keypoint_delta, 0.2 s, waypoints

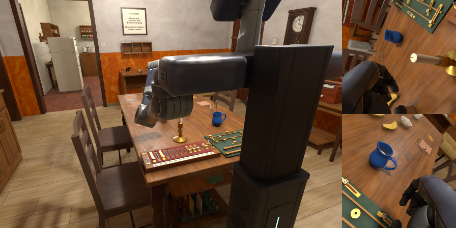R 515 442 1176, 0 100 0, -46 0 89, 14, tips 17 27 107, 17 67 108, 6 44 74, -10 40 66, -21 40 59. L -29 346 1137, -26 89 37, -94 -15 -31, 13, tips 17 -27 107, 17 -67 108, 6 -43 74, -10 -40 66, -21 -39 60. Base. Camera 1375, -1 36 93, 100 1 0

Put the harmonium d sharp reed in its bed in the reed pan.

R500500500498500504503500496t500500500i500500500m500500500r500500500l500500500 L617521510521513487531509487t500500500i499500500m500500500l500500500
